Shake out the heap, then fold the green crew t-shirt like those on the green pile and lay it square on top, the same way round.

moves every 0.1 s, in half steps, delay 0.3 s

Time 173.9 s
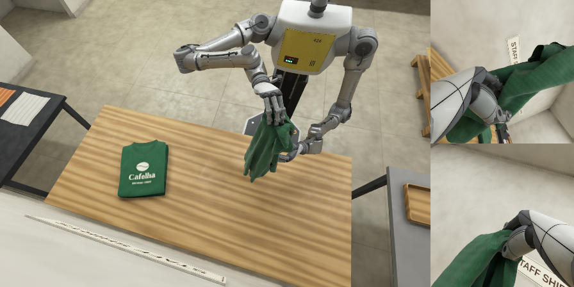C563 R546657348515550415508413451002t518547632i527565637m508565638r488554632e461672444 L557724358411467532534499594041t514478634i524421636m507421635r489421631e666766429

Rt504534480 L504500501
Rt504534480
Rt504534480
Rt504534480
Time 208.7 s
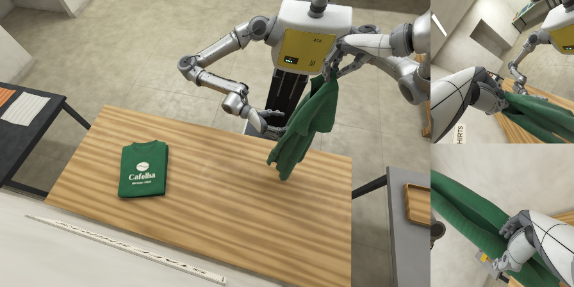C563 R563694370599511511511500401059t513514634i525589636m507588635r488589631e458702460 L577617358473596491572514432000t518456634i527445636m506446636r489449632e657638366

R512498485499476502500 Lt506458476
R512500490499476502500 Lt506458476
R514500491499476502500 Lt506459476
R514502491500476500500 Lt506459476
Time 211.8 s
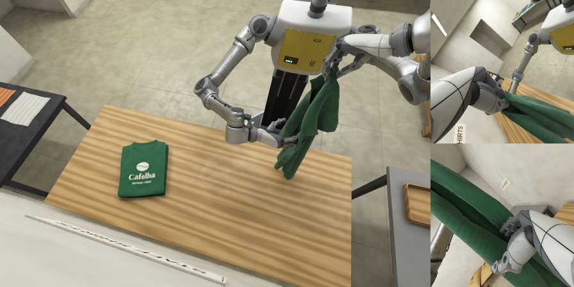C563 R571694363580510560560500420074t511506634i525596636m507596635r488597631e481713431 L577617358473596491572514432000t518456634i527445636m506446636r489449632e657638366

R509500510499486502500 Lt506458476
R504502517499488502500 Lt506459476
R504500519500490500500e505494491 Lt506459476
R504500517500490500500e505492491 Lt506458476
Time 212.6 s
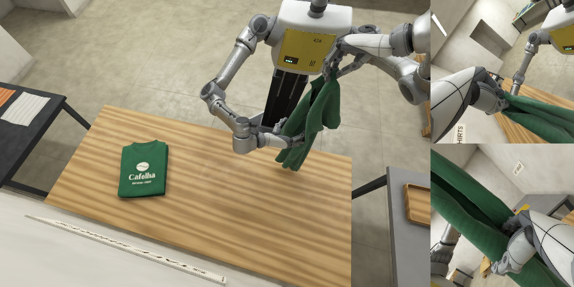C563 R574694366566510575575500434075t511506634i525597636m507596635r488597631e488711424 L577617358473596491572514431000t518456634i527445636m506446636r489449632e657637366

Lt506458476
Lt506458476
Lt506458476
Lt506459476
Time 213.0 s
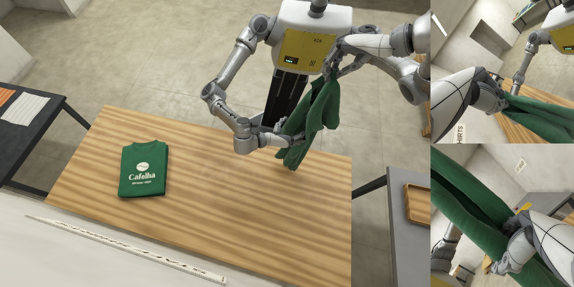C563 R574694367565510576576500435075t511506634i525597636m507596635r488597631e488711423 L577617358473596491572514432000t518456634i527445636m506446636r489449632e657638366

Lt506459476
Lt506458476
Lt506458476
Lt506458476
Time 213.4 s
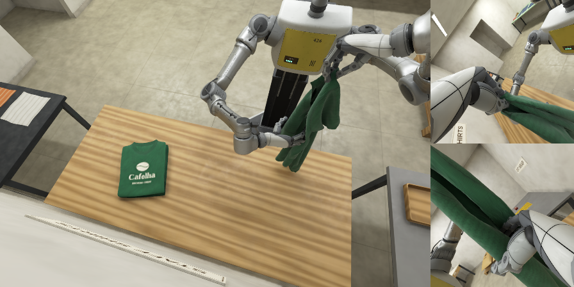C563 R574694367565510576576500435075t511506634i525597636m507596635r488597631e488711423 L577617358473596491572514431000t518456634i527445636m506447636r489449632e657638366

Lt506459476
Lt506459476
Lt506458476
Lt506458476
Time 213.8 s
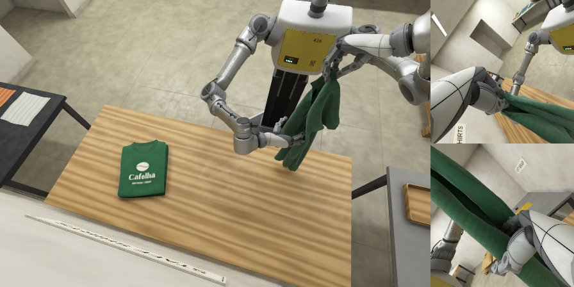C563 R574694367565510576576500435075t511506634i525597636m507596635r488597631e488711423 L577617358473596491572514431000t518456634i527445636m506446636r489449632e657638366

Lt506458476
Lt506459476
Lt506459476
Lt506458476
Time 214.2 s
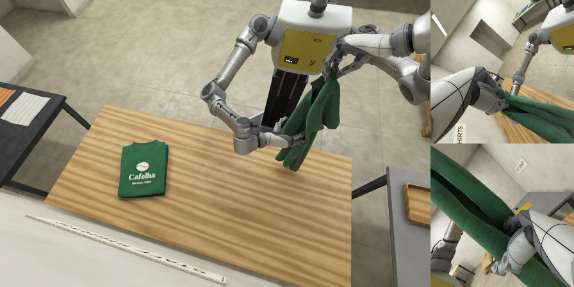C563 R574694367565510576576500435075t511506634i525597636m507596635r488597631e488711423 L577617358473596491572514431000t518456634i527445636m506446636r489449632e657638366

Lt506458476
Lt506458476
Lt506459476
Lt506459476
Lt506458476
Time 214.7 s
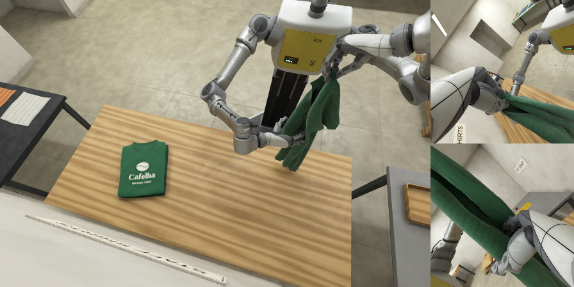C563 R574694367565510576576500435075t511506634i525597636m507596635r488597631e488711423 L577617358473596491572514431000t518456634i527445636m506446636r489449632e657638366

Lt506458476
R503502503t500502500i500498500m500497500r500497500 Lt506458476
R508502507500498500500t501504500i500496500m500495500r500495500 Lt506459476
R511500511500496500500i500496500m500495500r500495500 Lt506459476
R513500511500494500500t501504500i500496500m500495500r500495500 Lt506458476
R514500509500494500500t501504500i500495500m500495500r500495500 Lt506458476
R514502509500494500500t501504500m500495500r500495500 Lt506458476
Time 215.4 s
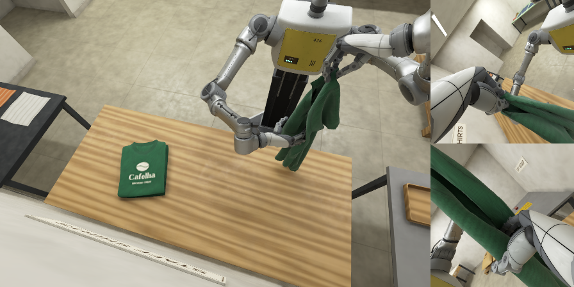C563 R575694368564510576577500436068t512509634i525593636m507592635r488593631e489711423 L577617358473596491572514431000t518456634i527445636m506447636r489449632e657638366

R512500509t501504500i500495500m500495500r500495500 Lt506459476
R509500505t501504500i500495500m500495500r500495500 Lt506459476
R506500502t501504500i500495500m500495500r500495500 Lt506458476
R506500500t501504500i500495500m500495500r500495500 Lt506458476
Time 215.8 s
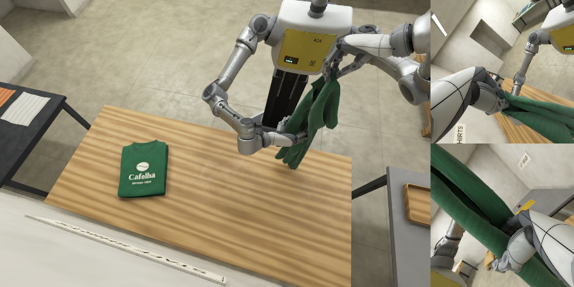C563 R577694369561510579579500439058t512513634i525588636m507586635r488587631e490712422 L577617358473596491572514431000t518456634i527445636m506446636r489449632e657638366

R506500500t501504500i500495500m500495500r500495500 Lt506459476
R506500502t501504500i500495500m500495500r500495500 Lt506459476
R506500502t501504500i500495500m500495500r500495500 Lt506458476
R506500502t501504500i500495500m500495500r500495500 Lt506458476
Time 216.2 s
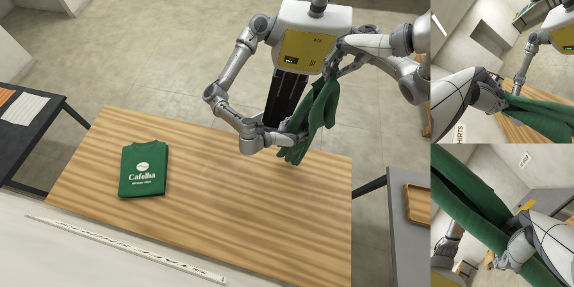C563 R578694369561510579579500439046t513518634i525582636m507580635r488580631e491712421 L577617358473596491572514431000t518456634i527445636m506446636r489449632e657638366

R506502500t501504500i500495500m500495500r500495500 Lt506459476
R506502500t501504500i500494500m500495500r500495500 Lt506459476
R504500500t501504500i500495500m500495500r500495500 Lt506459476
R504500500t501504500i500494500m500495500r500495500 Lt506458476
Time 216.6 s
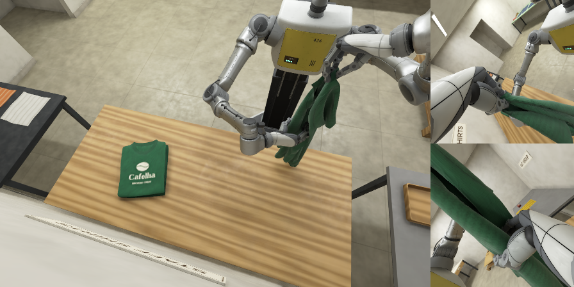C563 R579694369561510579579500439035t514523634i525575636m506573635r489574631e492712421 L577617358473596491572514431000t518456634i527445636m506446636r489449632e657638366

R504500500t501504500i500494500m500495500r500495500 Lt506458476
R505500498t501504500i500494500m500495500r500495500 Lt506459476
Rt501504500i500494500m500495500r500495500 Lt506459476
Rt501504500i500494500m500495500r500495500 Lt506459476
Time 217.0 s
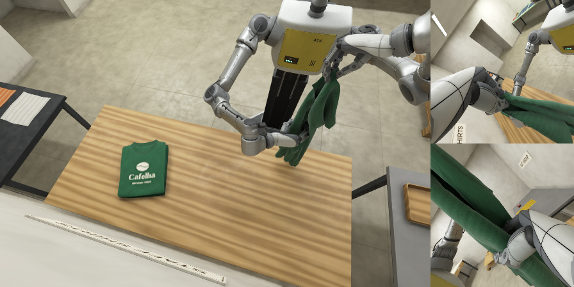C563 R580694368561510579579500439024t515527634i525568636m506567635r489568631e492712420 L577617358473596491572514431000t518456634i527445636m506446636r489449632e657638366

Rt501504501i500494500m500495500r500495500 Lt506458476
Rt501505501i500494500m500495500r500495500 Lt506458476
Rt501505500i500493499m500495500r500495500 Lt506459476
Rt501508500i500493499m500495500r500495500 Lt506459476
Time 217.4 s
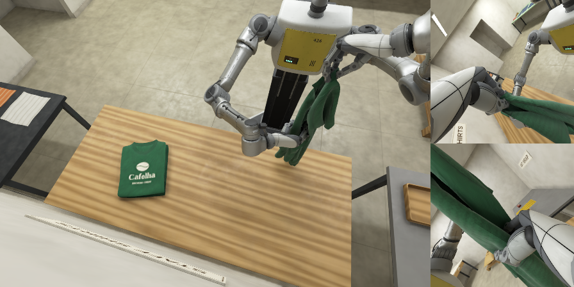C563 R581694368561510579579500439013t515532634i525561636m506561636r489561631e493711420 L577617358473596491572514431000t518456634i527445636m506446636r489449632e657638366

Rt501508499i500493498m500494499r500495500 Lt506459476
Rt501508499m500494499r500495500 Lt506458476
Rt501510497i498494498m500497498r500496500 Lt506458476
Rt503527491i496486495m499492496 Lt506459476
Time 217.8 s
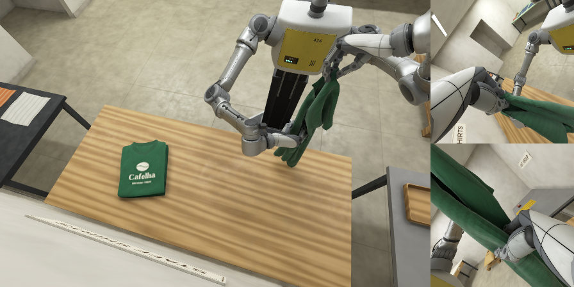C563 R581694368561510579579500439005t516535636i526556636m507556636r489555631e493711420 L577617358473596491572514431000t518456634i527445636m506447636r489449632e657638366

Rt506541481i494477490m499488493 Lt506459476
Rt507547475i493473486m498486492 Lt506459476
Rt507547475m498485492 Lt506458476
Rt507548475 Lt506458476
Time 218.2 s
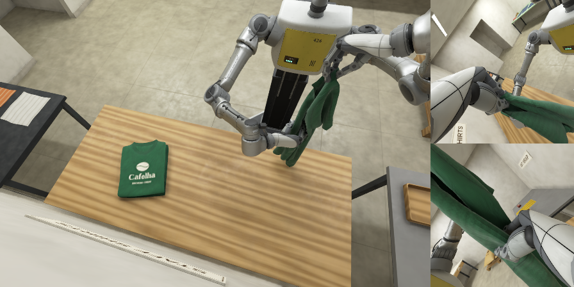C563 R581694368561510579579500439002t516536635i525554636m507555636r488553632e493711420 L577617358473596491572514431000t518456634i527445636m506447636r489449632e657638366

Rt507547475i493474486 Lt506459476
Rt507547475 Lt506459476
Rt507547475 Lt506459476
Rt507547475 Lt506458476
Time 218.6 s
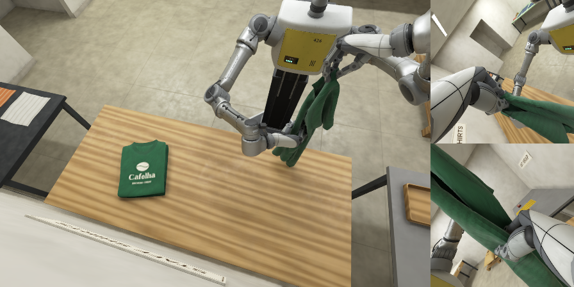C563 R581694368561510579579500439002t516537635i525555636m505555636r488553632e493711420 L577617358473596491572514431000t518456634i527445636m506446636r489449632e657638366

Rt507547475 Lt506458476
Rt507547475 Lt506459476
Rt507547475 Lt506459476
Rt507547475 Lt506459476
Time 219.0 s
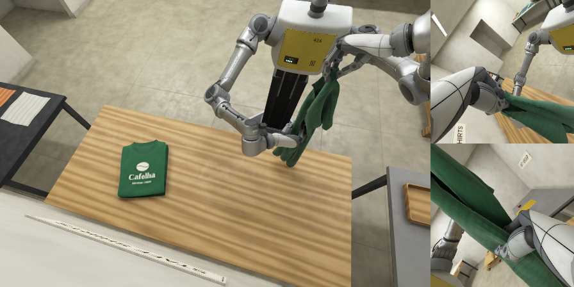C563 R581694368561510579579500439002t516537635i526555636m505555636r488554632e493711420 L577617358473596491572514432000t518456634i527445636m506446636r489449632e657638366

Rt507547475 Lt506458476
Rt507547475 Lt506458476
Rt507547475 Lt506459476
Rt507547475 Lt506459476
R499500502497500501500t507547475 L503500503500498500500t506459476
R483492504495508502500t507547475 L507500503503488499500t506458476
R464484503492518505500t507547475 L513500501505476498500t506458476
R453480506489522506500t507547475 L515500501507472498500t506459476
R452480507489522506500t507547475 L515500501509470499500t506459476
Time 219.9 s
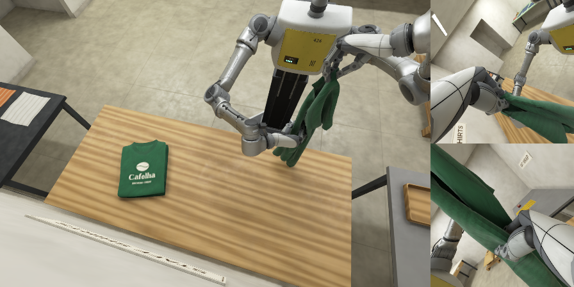C563 R580693367562512578578500438002t516537635i526555636m505555636r488554632e492711421 L578617358473596491574514434000t518456634i527445636m506446636r489449632e658638366

R455482506489524506500t507547475 L516500498509470499500t506459476
R455480504489524506500t507547475e447480542 L516500498507470498500t506459476
R455480504491522507500t507547475e450476541 L515500499507470498500t506459476
R455480506492522505500t507547475e456480541 L515500499507470498500t506459476
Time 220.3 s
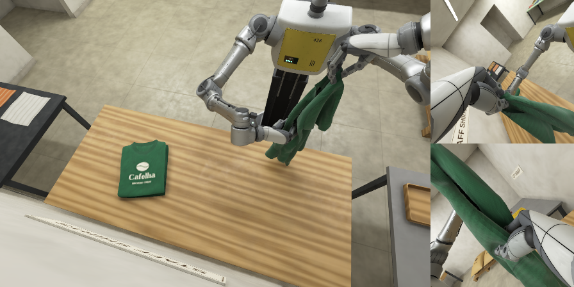C563 R570690368573520565567498426002t516537635i526555636m505555636r488554632e481709429 L581617358476597491586516452000t518456634i527445636m506447636r489449632e665638366

R455480506490522505500t507547475e459484544 L515500499507470498500t506459476
R455480506489524506500t507546475m500484491 L518500498507470498500t506459476
R455480504489524506500t507546475 L518500498509470499500t506459476
R455480504489522506500t507546475 L518500498509470499500t506459476
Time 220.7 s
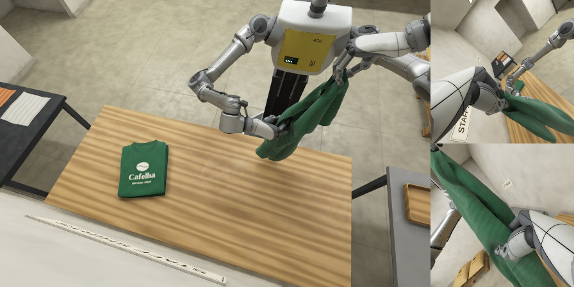C563 R561686367581528551554495416001t516538635i526555636m505555637r488554632e471704438 L584617357480598491594517472000t518455634i527445636m506447636r489449632e671638367

R460476508489522511500t507546475 L517506500507472503500t506459476i490526486
R467468513490522515500t507546475 L517510500507470505500t506459476
R472464517489520517500t507546475 L518514503507470505500t506459476
R472464517489520517500t507546475 L520512503506470507500t506459476
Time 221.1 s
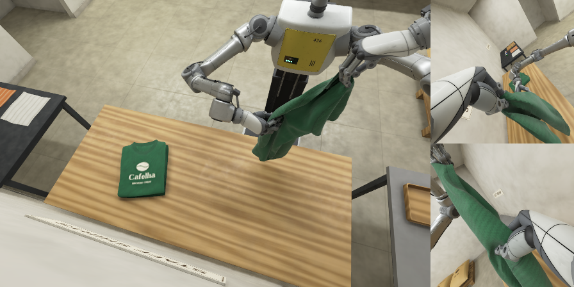C563 R552682367587536534540491409001t516538635i526555636m507556637r488554633e463699448 L587617356481598493598518494000t518455634i527445636m506447636r489449632e677638368

R471464515491520518500t507546475 L520512503506470507500t506459476
R471466515491520518500t507546475 L518512503506470507500t506459476e542502514
R471466515489520517500t507546476 L518512503507470505500t506459476
R473464515489520517500t507546476 L520514503507468505500t506459476
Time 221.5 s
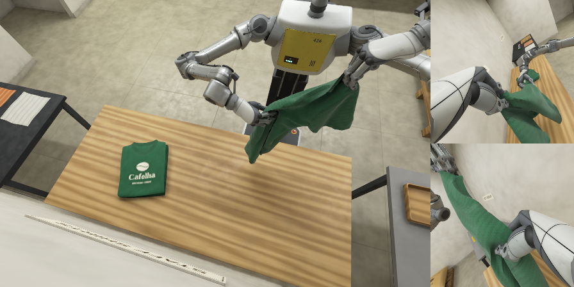C563 R546675370585549518528488405002t516538635i526556636m508556637r488554633e456688456 L591620356479597493596522516000t518455634i527445636m506447636r489449632e686640370

R473464515489520517500t507546476 L520514503506468507500t506459476
R473466515488522519500t507546475e483442545 L519514501506470507500t506459476
R473466515488522519500t507546475 L519512501506470507500t506459476
R473464515491520518500t507546475 L518512503506470507500t506459476
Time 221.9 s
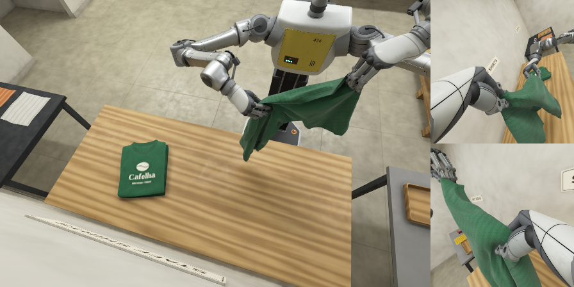C563 R540668371580560502515484402002t516538635i526556636m508556637r488554633e452677465 L594622356476597493589525538000t518455634i527445636m506447636r489449632e694640373

R479460516492520521500t506546475 L515518506504468506500t506459476
R486454514493520523500t506546475 L512522507502468507500t506459476
R490450515493520523500t506546475 L510524506500468506500t506459476
R490448515493518523500t506546475 L512524507500468506500t506459476
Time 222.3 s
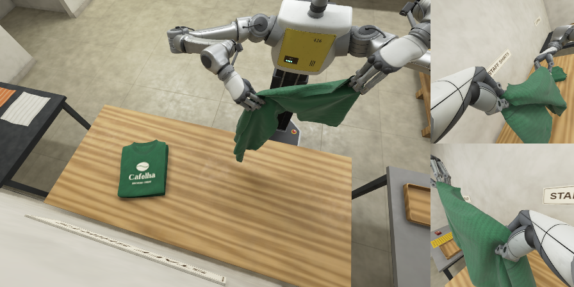C563 R534661373570571487503478402002t516538635i526556636m508556637r488554633e450666472 L597625356473596491578527557000t518455634i527445636m506448636r489449632e700640376

R492448516493518525500t506546475 L510526508500468506500t506459476
R491448514493520525500t506546475 L510526508498468506500t506459476
R491450514493520523500t506546476 L510526508498466506500t506459476
R491452514495518524500t506546476 L510524508498466506500t506459476
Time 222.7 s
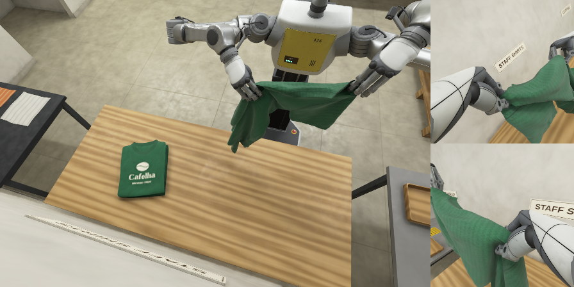C563 R531651375554580475494474404002t516538635i526556636m508556637r488554633e451657473 L599630356471595485561530573000t518455634i527445636m506448636r489449632e703641378

R490450515494520526500t506545476 L508524507500468506500t506459476
R492452514493518523500t506545476 L508524507500470506500t506459476
R496470509497512514500t506545476 L507516505499480504500t506459476
R500490506500504506500t506545476 Lt506459476
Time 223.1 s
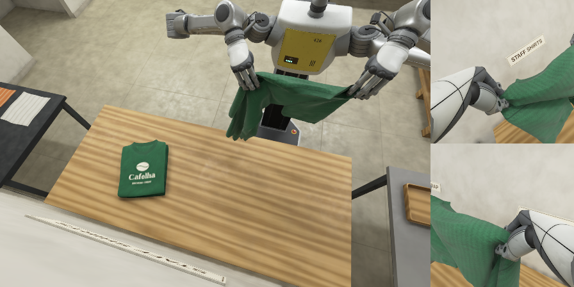C563 R527641377535587465486468406002t517539635i526557636m508557638r488554633e453649471 L601635357471593477541534585000t518455634i527445636m506448636r489449632e704640379

Rt506545476 Lt506459476
Rt506545476 Lt506459476
Rt506545476 Lt506459476
Rt506545476 Lt506459476
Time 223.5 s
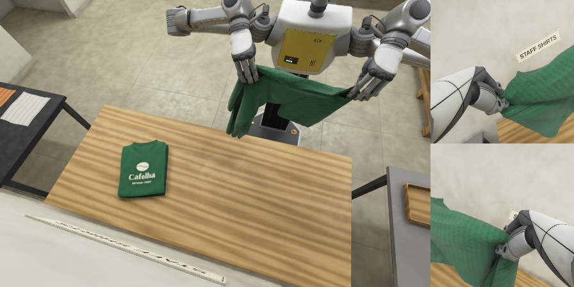C563 R527637378528588462483466408002t517539635i526557636m508557638r488554633e454646469 L602637357472592474532535588000t518455634i527445636m506448636r489449632e703640378

Rt506545476 Lt506459476
Rt506545476 Lt506459476
R499500502t506545476 Lt506459476
Rt506545476 Lt506459476
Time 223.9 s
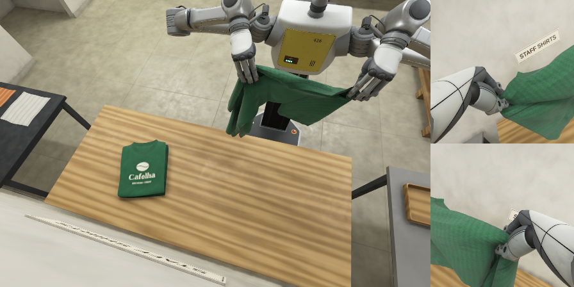C563 R527637378528588462483466408002t517539635i526557636m508557638r488554633e454646469 L602637357472592474533535588000t518455634i527445636m506448636r489449632e703640378

Rt506545476 Lt506459476
Rt506545476 Lt506459476
Rt506545476 Lt506459476
Rt506545476 Lt506459476
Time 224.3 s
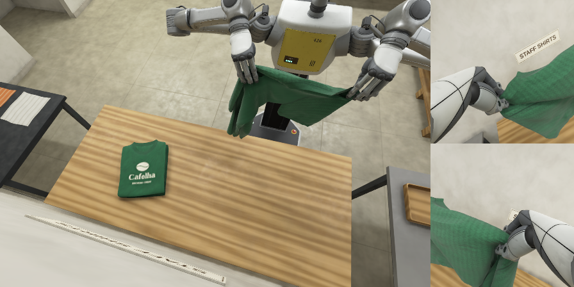C563 R526637378528588462483466408002t517539635i526557636m508557638r488554633e454646469 L601637357472592474533535588000t518455634i527445636m506448636r489449632e703640378

Rt506545476 Lt506459476
Rt506545476 Lt506459476
Rt506545476 Lt506459476
Rt506545476 Lt506459476
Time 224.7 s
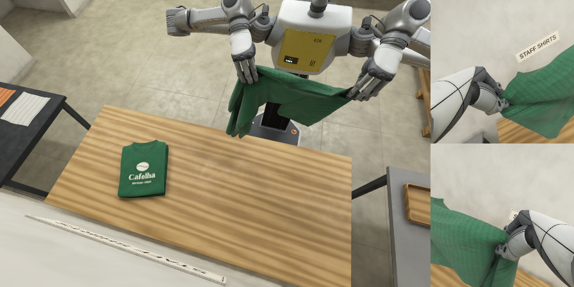C563 R527637378528588462483466408002t517539635i526557636m508557638r488554633e454646469 L602637357472592474533535588000t518455634i527445636m506448636r489449632e703640378

Rt506545476 Lt506459476
Rt506545476 Lt506459476
Rt506545476 Lt506459476
Rt506545476 Lt506459476
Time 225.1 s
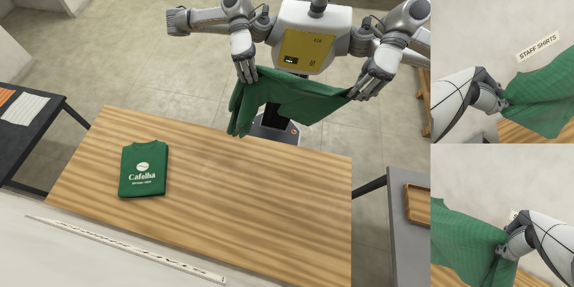C563 R527637378528588462483466408002t517539635i526557636m508557638r488554633e454646469 L602637357472592474533535588000t518455634i527445636m506448636r489449632e703640378

Rt506545476 Lt506459476
Rt506545476 Lt506459476
Rt506545476 Lt506459476
Rt506545476 Lt506459476
Rt506545476 Lt506459476
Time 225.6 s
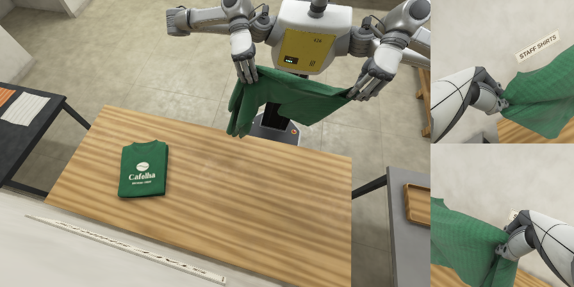C563 R527637378528588462483466408002t517539635i526557636m508557638r488554633e454646469 L602637357472592474533535588000t518455634i527445636m506448636r489449632e703640378

Rt506545476 Lt506459476
R501504503t506545476 L502506501t506459476
R497526492497500501500t506545476 L498528493500504500500t506459476
R492552482497502503500t506545476 L494554483500508500500t506459476
R490566477t506545476 L492568476497508501500t506459476
R490568477499502504500t506545476 L492568476497508501500t506459476
R490568477t506545476 L493568478497510503500t506459476
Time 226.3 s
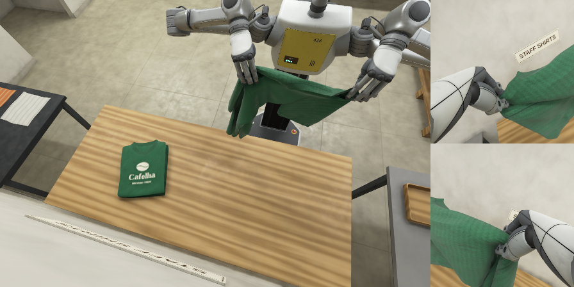C563 R526640377527588461483465408002t517539635i526557636m508557638r488554633e454649469 L601640356472592474534535587000t518455634i527445636m506448636r489449632e704644378

R491568479497500503500t506545476 L493568480497510501500t506459476
R491568479497500503500t506545476 L493568478497508501500t506459476
R489566479497502503500t506545476e494538498 L492568477497508501500t506459476e513548501
R488566476497502503500t506545476e497536497 L492570477497510503500t506459476
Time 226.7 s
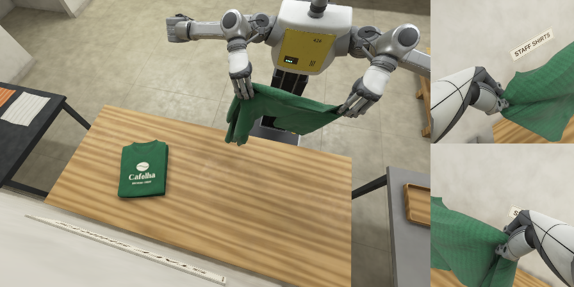C563 R524654371525588460483463408002t517539635i526557636m508557638r488554633e452657469 L599654351469592475540536584000t518455634i527445636m506448636r489449632e707655377

R490566477497502503500t506545476e498542493 L492568477497510503500t506459476
R489566479497502503500t506545476 L492568477497510501500t506459476
R489568479497502503500t506545476 L492568476497508501500t506459476
R490566477497502503500t506545476 L492568476497508501500t506459476
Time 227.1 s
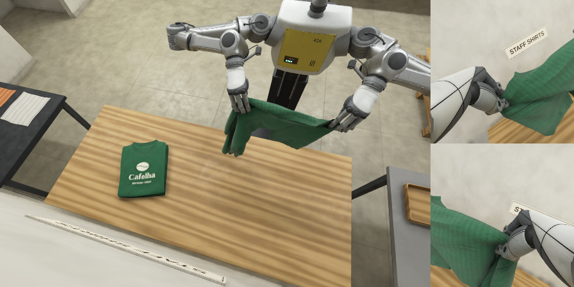C563 R521668366523588458483461409002t517539635i526557636m508557638r488554633e451665468 L597668346466591475545538581000t518455634i527445636m506448636r489449632e710665377

R490568477497502503500t506545476 L492568476497510501500t506459476
R489566479497500503500t506545476 L493568478497510503500t506459476
R490562481499500504500t506545476 L495564479497508503500t506459476
R494540489t506545476 L496542488t506459476
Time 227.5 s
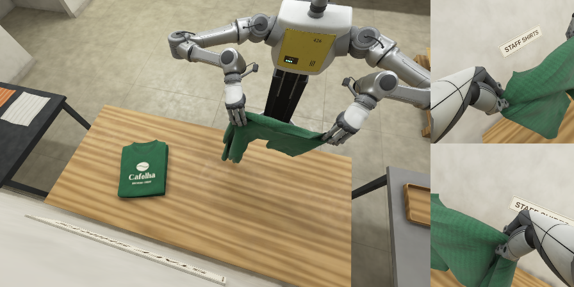C563 R519682361520588456483459410002t517539635i526557636m508557638r488554633e452675466 L595682340465590476550540577000t518455634i527445636m506448636r489449632e711676377

Rt506545476 Lt506459476
Rt506545476 L502502501500500500500t506459476
Rt506545476 Lt506459476
Rt506545476 Lt506459476
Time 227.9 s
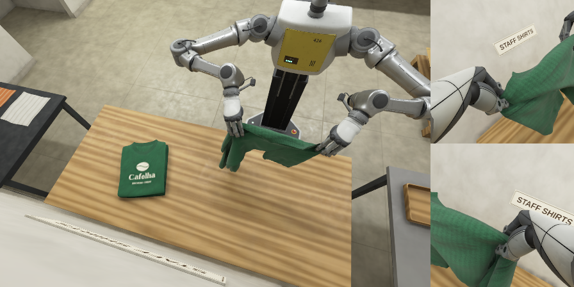C563 R517692357519588456484458411002t517539635i526557636m508557638r488554633e452682465 L593693336462590477553541574000t518455634i527445636m506448636r489449632e711683378

Rt506545476 Lt506459476
Rt506545476 L501500503t506459476
R501500503t506545476 Lt506459476
Rt506545476 Lt506459476
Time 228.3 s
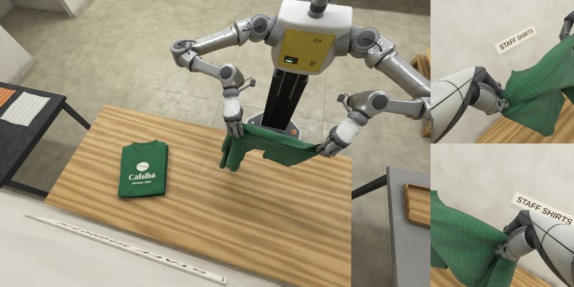C563 R517692357519588455484458411002t517539635i526557636m508557638r488554633e452682465 L593693336462590477553541574000t518455634i527445636m506448636r489449632e711683378

Rt506545476 Lt506459476
Rt506545476 Lt506459476
Rt506545476 Lt506459476
Rt506545476 Lt506459476
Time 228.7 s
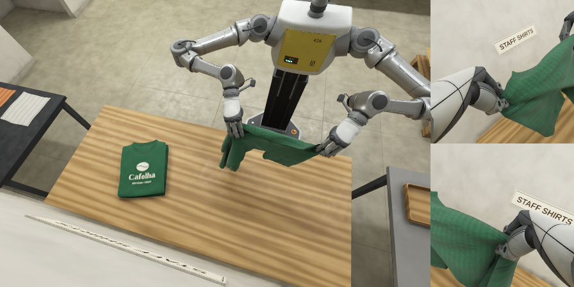C563 R517692357519588455484458411002t517539635i526557636m508557638r488554633e452682465 L593693337462590477553541574000t518455634i527445636m506448636r489449632e711683378

Rt506545476 Lt506459476
Rt506545476 Lt506459476
Rt506545476 Lt506459476
Rt506545476 Lt506459476
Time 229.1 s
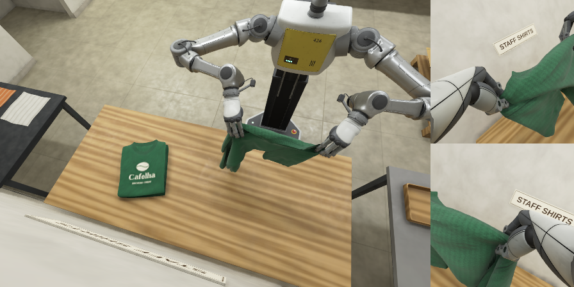C563 R517692357519588455484458411002t517539635i526557636m508557638r488554633e452682465 L593693337462590477553541574000t518455634i527445636m506448636r489449632e711683378

Rt506545476 Lt506459476
Rt506545476 Lt506459476
Rt506545476 Lt506459476
Rt506545476 Lt506459476
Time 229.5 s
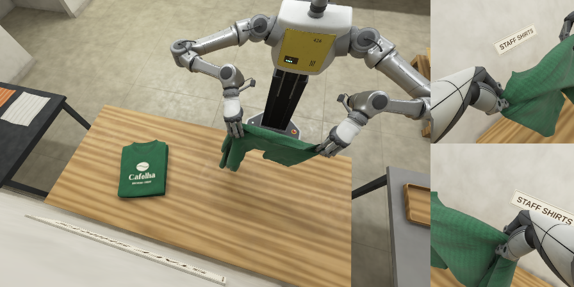C563 R517692357519588455484458411002t517539635i526557636m508557638r488554633e452682465 L593693337462590477553541574000t518455634i527445636m506448636r489449632e711683378

Rt506545476 Lt506459476
Rt506545476 Lt506459476
Rt506545476 Lt506459476
Rt506545476 Lt506459476
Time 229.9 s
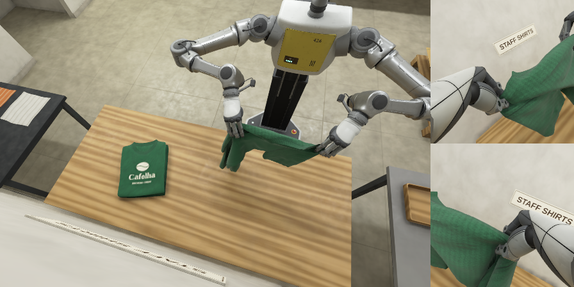C563 R517692357519588455484458411002t517539635i526557636m508557638r488554633e452682465 L593693337462590477553541574000t518455634i527445636m506448636r489449632e711683378

Rt506545476 Lt506459476
Rt506545476 Lt506459476
Rt506545476 Lt506459476
Rt506545476 Lt506459476
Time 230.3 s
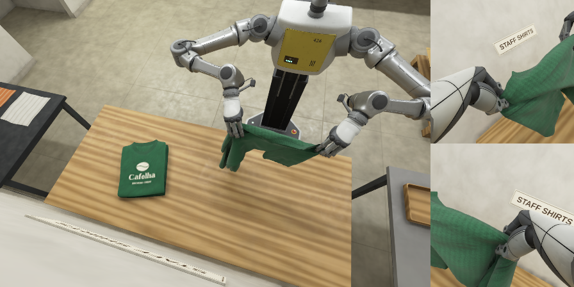C563 R517692357519588455484458411002t517539635i526557636m508557638r488554633e452682465 L593693337462590477553541574000t518455634i527445636m506448636r489449632e711683378

Rt506545476 Lt506459476
Rt506545476 Lt506459476
Rt506544477i491472486 Lt506459476
R497496503498498493500t505537483i493477489m498485492 Lt506459476
R490492505499494485500t503529489i494481492m498487494 Lt506459476
R485490505500492478500t503523492i495484494m497489495 Lt506459476
